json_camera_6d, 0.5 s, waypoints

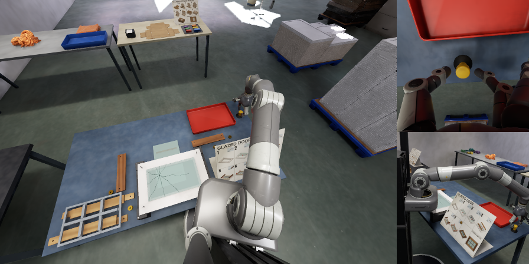R 353 -171 1091, 0 55 84, -15 -83 54, 54, tips 0 -40 176, 30 124 157, 0 37 178, -30 125 157. Base. Head 11 57. Camera 1680, 0 -54 -84
{"arm": {"position": [0.353, -0.171, 1.091], "rotation": [-0.989, 0.121, -0.083, -0.147, -0.827, 0.542], "gripper": 0.054, "thumb": [0.000, -0.040, 0.176], "index": [0.030, 0.124, 0.157], "middle": [0.000, 0.037, 0.178], "ring": [-0.030, 0.125, 0.157]}, "base": [0.000, 0.000, 0.000], "head": [0.194, 0.996]}

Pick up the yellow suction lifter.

{"arm": {"position": [0.353, -0.169, 1.094], "rotation": [-0.989, 0.122, -0.082, -0.147, -0.829, 0.540], "gripper": 0.037, "thumb": [0.000, -0.031, 0.176], "index": [0.030, 0.124, 0.157], "middle": [0.000, 0.028, 0.178], "ring": [-0.030, 0.125, 0.157]}, "base": [0.000, 0.000, 0.000], "head": [0.193, 0.996]}
